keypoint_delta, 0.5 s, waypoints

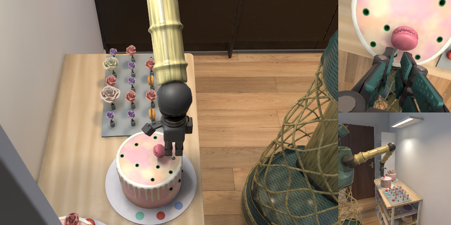R 12 953 582, 0 100 0, -1 0 100, 14. Camera 1169, 0 80 60, 100 0 0

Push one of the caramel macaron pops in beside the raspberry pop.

R490469544495499475516501513
